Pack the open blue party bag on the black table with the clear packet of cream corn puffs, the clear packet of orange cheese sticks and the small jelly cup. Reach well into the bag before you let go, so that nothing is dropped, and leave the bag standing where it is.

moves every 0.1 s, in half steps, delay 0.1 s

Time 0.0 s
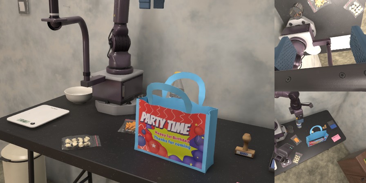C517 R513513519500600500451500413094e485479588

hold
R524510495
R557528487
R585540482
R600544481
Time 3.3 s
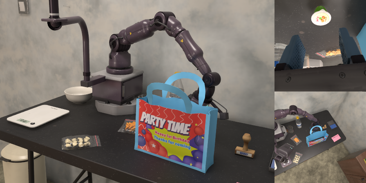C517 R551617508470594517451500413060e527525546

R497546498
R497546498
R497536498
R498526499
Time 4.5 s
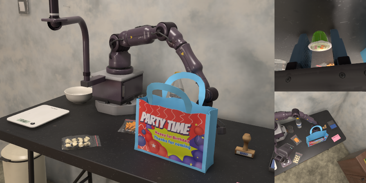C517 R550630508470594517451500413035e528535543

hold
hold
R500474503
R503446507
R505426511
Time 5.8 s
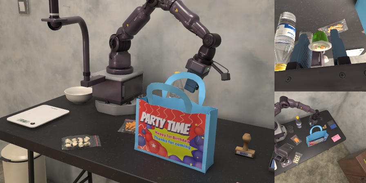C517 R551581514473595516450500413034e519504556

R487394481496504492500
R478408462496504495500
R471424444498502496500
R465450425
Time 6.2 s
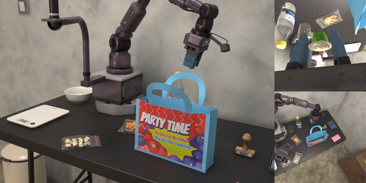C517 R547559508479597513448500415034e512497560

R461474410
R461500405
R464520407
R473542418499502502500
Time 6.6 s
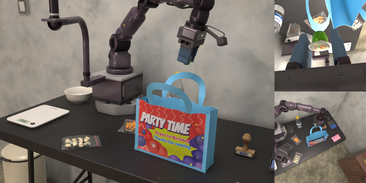C517 R539554490479597513448501415034e511505550

R481558434497504500500
R490572453499504502500
R498576469499504502500
R500570483499506502500
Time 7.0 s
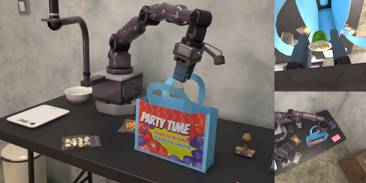C517 R536567477479597514446500416034e512520539

R501558491
R502540494
R502524497500502500500
R501510498
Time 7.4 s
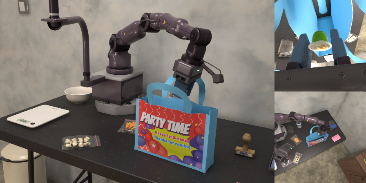C517 R536578475478597514444499417034e513526536

hold
hold
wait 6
R495520504
R487540508500500503500
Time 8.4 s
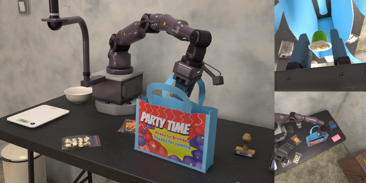C517 R536579475479597514443499418034e513527536

R483550510502500504500
R483550510504498505500
R480552510504498505500
R480554510502500504500
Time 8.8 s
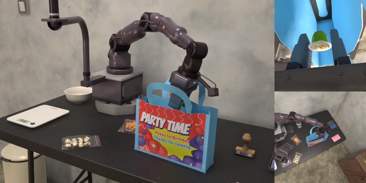C517 R533589477476596515444499417034e513526536

R483554510503500502500
R483554510505498504500
R482556511504498505500
R482554511504498505500
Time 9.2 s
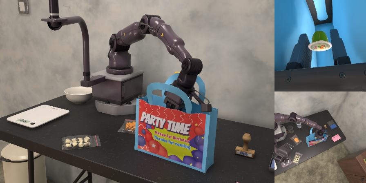C517 R529601479473595518444500417034e513529535

R485554511504498505500
R483552510504498505500
R485550511504500505500
R487548508504500505500
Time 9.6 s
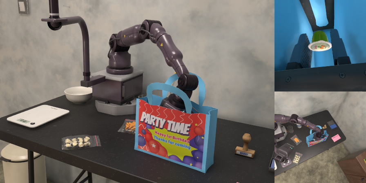C517 R525612481469593520445500416034e514533533

R490544507505500506500
R490540507505500506500
R490536507504500505500
R492530504504498505500
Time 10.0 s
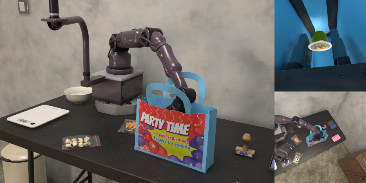C517 R522622483465591523445501416034e514540532

R495522504502498504500
R496514502502500504514
hold
R500502500
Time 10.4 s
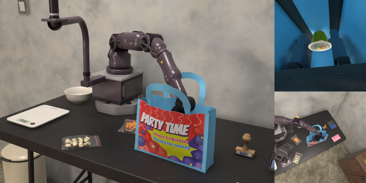C517 R521627484462589525446500416043e515545531

hold
hold
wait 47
R505478496496500495500
R513454492494500491500
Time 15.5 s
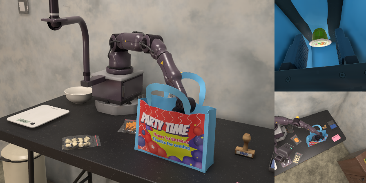C517 R521627484462589525446500416048e515546531

R517438490494500491500
R518434489494502491500
R519430487493502493500
R521426485493502493500
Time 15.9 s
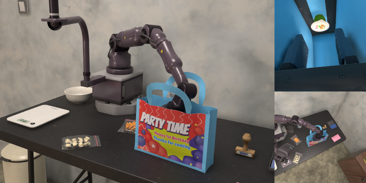C517 R524615482468592521445500416048e514536533

R525420483493502493500
R525416483495502494500
R525414486495502494500
R521414488496502492500
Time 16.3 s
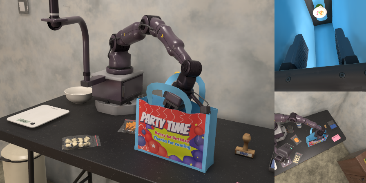C517 R529598479473595517444499417048e513528535

R505420496496502495500
R485428507498504496500
R464438523498510496500
R446446540498518499500
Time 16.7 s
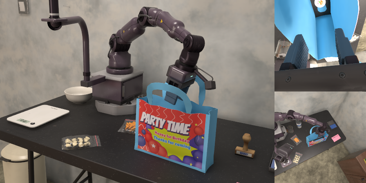C517 R530581478478596515443499418048e511520538

R430460558500528500500
R423474572500534500511
R423490585502542501500
R431506591502548501524
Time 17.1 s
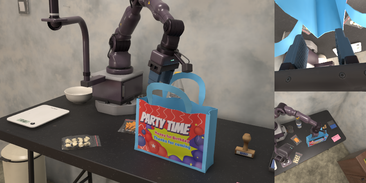C517 R517572490482597517428499430050e503501549

R441524595501550498500
R449540594501550498515
R460556592500550500500
R471570588497550500505
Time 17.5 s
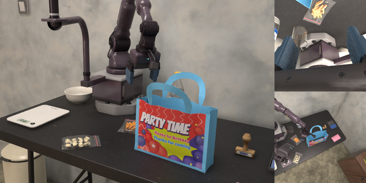C517 R503576510490597523408500460089e495490561

R480582579497550500500
R485592568498548499500
R489596556498542499500e500518466
R493594544497536500500
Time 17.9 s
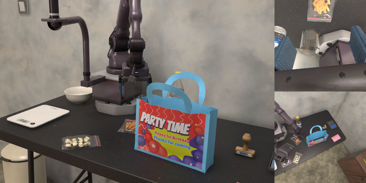C517 R498594527499597523400500497094e494488563

R495582531497526500500
R498566520497518500500
R499546512498510499500
R500530507
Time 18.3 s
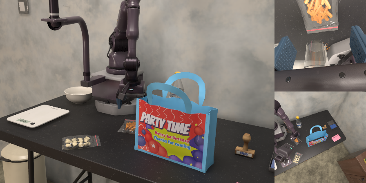C517 R497612534504598521402500518094e495495553

R500514503500500500500
hold
hold
R501522498500502500500
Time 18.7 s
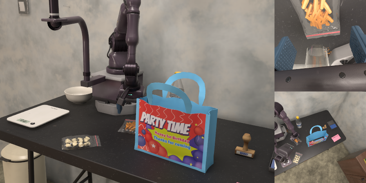C517 R497616535504598520402500519094e495498550

R501544498
R501550498500502500500
R500546497
R500540497
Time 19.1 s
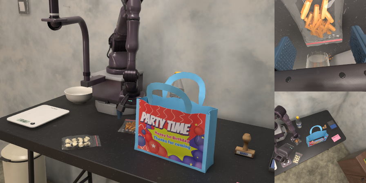C517 R497623535504598521402500521094e496503544

R500530500500502500500
R500520500
R500512500
hold
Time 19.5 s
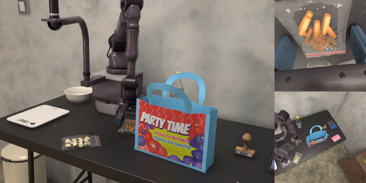C517 R497630535504598521402500522094e495509539

hold
R500500500500500500460
R500500500500500500460
R500500500500500500460
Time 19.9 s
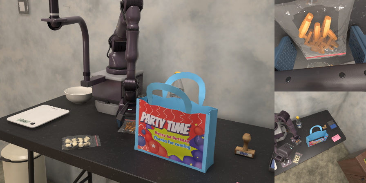C517 R497631535504598520402500522081e495510539

R500500500500500500490
R500500500500500500490
R500500500500500500490
R500500500500500500490
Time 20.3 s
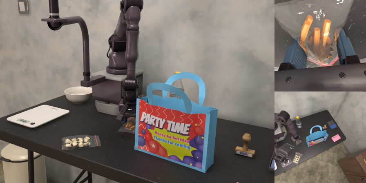C517 R497631535504598520402500522049e495510539

R500500500500500500490
R500500500500500500490
R500500500500500500490
R500500500500500500490
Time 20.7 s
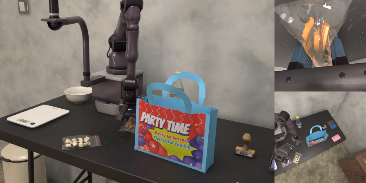C517 R497631535504598520402500522030e495510539

R500500500500500500490
R500498500500500500490
hold
R500500500
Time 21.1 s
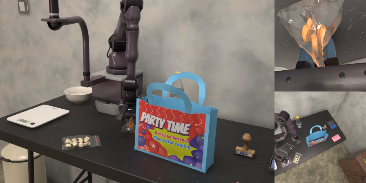C517 R497631535504598520402500522013e495510539

hold
R500500500500500500497
hold
hold
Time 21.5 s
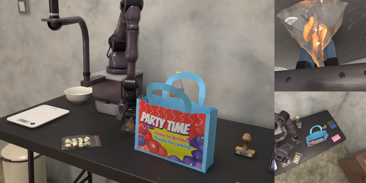C517 R497631535504598520402500522012e495510539

R500474500
R501444498
R502424497
R504414495
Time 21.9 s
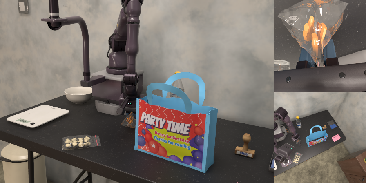C517 R497623534504598520402500522012e496505543

R504402491
R508392486500498500500
R512386477500492500500
R514386468497484500500
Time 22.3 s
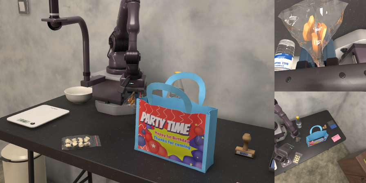C517 R499601532504598520402500520012e495491559

R518392459497474500500
R525396449494466501500
R530402438494454501500
R535410431494446501500
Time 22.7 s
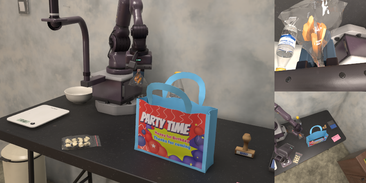C517 R503578522500599517400500499012e492484572

R545422424496440499500
R552436419498438499500
R558456414500438500500
R559476409502438501500
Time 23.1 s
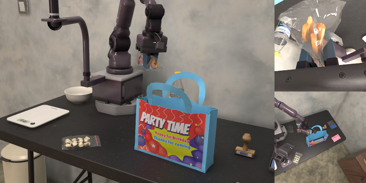C517 R513562506494599513410500457012e495486568

R559502409505440504500
R555526411505448504500
R546550422503458502500
R540566435503468502500
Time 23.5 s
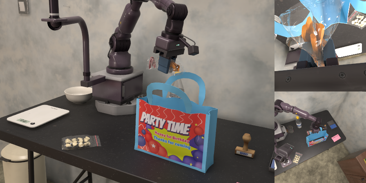C517 R525563487486598513434500425012e503499552

R530568452500480503500
R522562466499490502500
R512546479
R507532490
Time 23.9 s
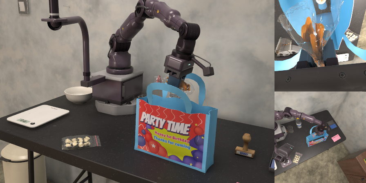C517 R531576478482598512445500417012e509514541

R502516497
R501506498
hold
hold
R493510500
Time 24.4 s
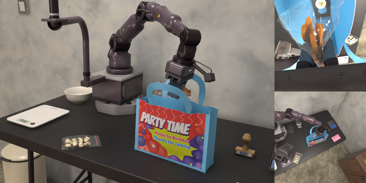C517 R531579477483598511445500417012e510517539

R487520501
R487532501500500497500
R492540501
R496548502
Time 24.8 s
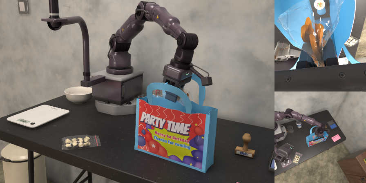C517 R529583477483598511445500417012e509516539

R502554501498498499500
R506558499
R509560501498500499500
R507560500498500496500
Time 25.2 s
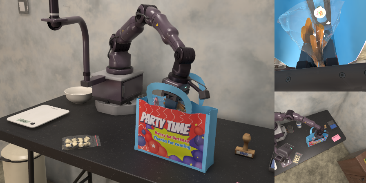C517 R529595478484598510445500416012e510520537

R506562499
R504562498498500496500
R506560499496498495500
R504556498
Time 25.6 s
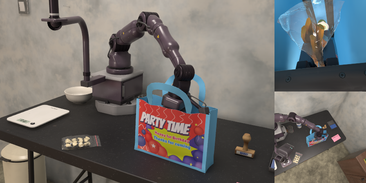C517 R531608478487599509445500416012e511526535

R506554499498500499500
R508550496
R509544494502500501500
R509540494502502504500
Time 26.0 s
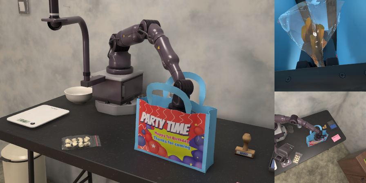C517 R532620477488599508446500416012e512534533

R508536496502502504500
R505528496
R502518497502500501540
R501508498
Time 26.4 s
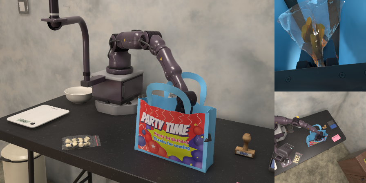C517 R533628476486599510445500416012e514543531

hold
hold
R500500500
hold
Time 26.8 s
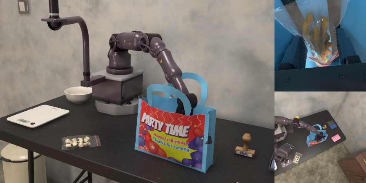C517 R534629476485598510445500416052e514545531

hold
hold
hold
hold
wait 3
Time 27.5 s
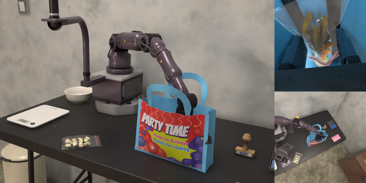C517 R534629476486598510445500416052e514545531

hold
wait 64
R495476504498500499500
R491450506497498498500
R489434505498498496500
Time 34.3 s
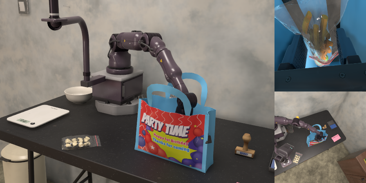C517 R533627476486598510445500416052e514542531

R491428506
R494420505
R496414505500500503500
R496410502502502504500
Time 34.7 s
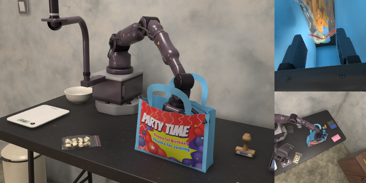C517 R531611477488599509446500416052e511528534

R499406502504502505500
R500402500504500505500
R499400502502500504500
R486404509
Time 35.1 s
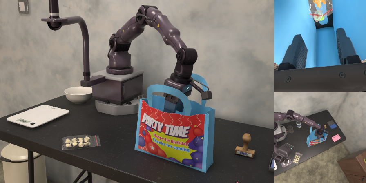C517 R531591478485598510445500416052e510519538

R473412517502500501500
R454432529502498501500
R437458539502496501500
R418488544500488500500
